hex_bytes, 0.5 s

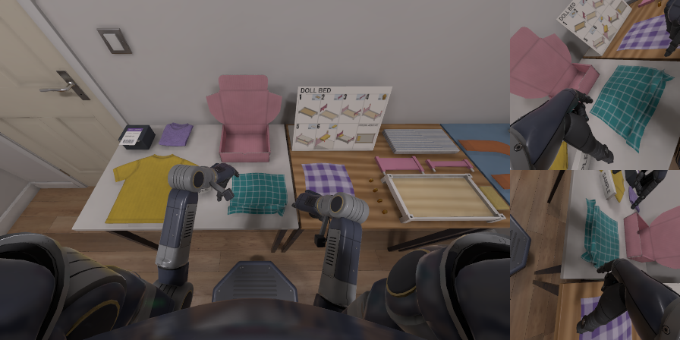R 198 637 237, 32 94 10, -80 21 57, 72, tips 15 -12 123, 16 106 124, 6 43 74, -10 40 66, -22 39 60. L -98 584 319, 0 100 0, -51 0 -86, 72, tips 15 12 123, 15 -106 124, 6 -44 74, -10 -40 66, -22 -39 60. Base. Head 0 56. Camera 1486, 0 83 56, 100 0 0

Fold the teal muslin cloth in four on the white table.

83A8E77857458F06773FC800800800800800800800800800800800800800800800800800800800800800413800800800800800800800800800800800800800800800800800800800800
